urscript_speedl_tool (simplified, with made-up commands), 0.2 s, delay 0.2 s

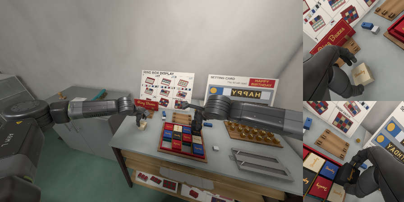R 239 415 375, 0 100 1, 32 -1 95, 44, tips 15 16 124, 24 75 126, 7 75 125, -10 42 57, -22 42 51. L -71 479 455, 0 100 0, -39 0 -92, 56, tips 15 -11 124, 24 -82 126, 7 -82 125, -10 -40 66, -21 -40 59. Base. Head 15 31. Camera 543, -1 58 82, 100 2 0

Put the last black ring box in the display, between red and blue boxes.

right: speedl(in_tool([0.055, -0.142, 0.057, 0.01, 0.03, -0.04]), a=5)
right: rq_move(179)
right: set_thumb([0.000, 0.000, 0.000])
right: set_index([0.000, 0.000, 0.000])
right: set_middle([0.000, 0.000, 0.000])
right: set_ring([0.000, 0.000, 0.000])
right: set_little([0.000, 0.000, 0.000])
left: speedl(in_tool([0.000, 0.000, 0.000, 0.00, 0.00, 0.00]), a=5)
left: rq_move(106)
left: set_thumb([0.000, 0.000, 0.000])
left: set_index([0.000, 0.000, 0.000])
left: set_middle([0.000, 0.000, 0.000])
left: set_ring([0.000, 0.000, 0.000])
left: set_little([0.000, 0.000, 0.000])
set_base([0.000, 0.000, 0.00])
set_head([0.00, 0.00])
